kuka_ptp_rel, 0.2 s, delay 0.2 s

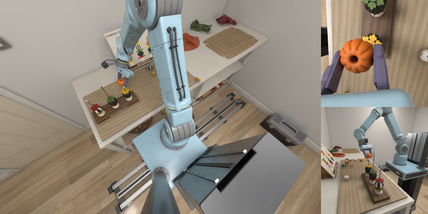R joints 16 28 19 113 13 62 39, 489 89 209, -14 53 -83, 97 26 0, 45. Torso joints 555. Camera -8 147 703, 37 -27 -89, -58 -81 0

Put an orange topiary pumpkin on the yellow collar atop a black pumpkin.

PTP_REL {A1 -0.04, A2 0.67, A3 -0.06, A4 0.34, A5 0.49, A6 -1.04, A7 -0.25}
GRIP(37.4)
